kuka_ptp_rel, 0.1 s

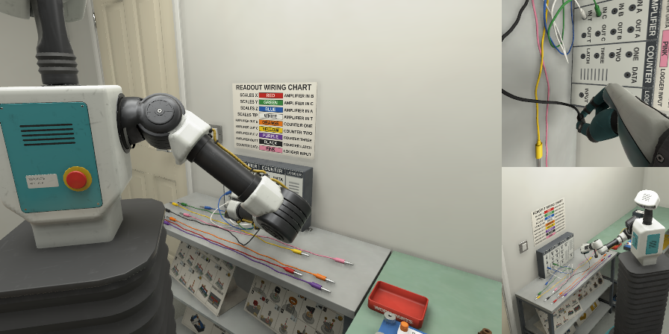R joints -31 48 113 -17 -64 33, 308 -531 106, -10 -68 -73, 99 -16 0, 2, tips 15 35 124, 16 58 126, 6 45 63, -10 43 56, -22 42 51. Torso joints 421. Base. Camera -669 -258 595, 95 -17 -28, -18 -98 -2

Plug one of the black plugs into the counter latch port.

PTP_REL {A1 2.30, A2 -1.97, A3 -1.51, A4 1.68, A5 5.49, A6 -7.21}
GRIP(0.0)
SET_thumb({thumb_x 0.1, thumb_y 1.1, thumb_z -0.2})
SET_index({index_x 0.1, index_y -2.1, index_z -1.0})
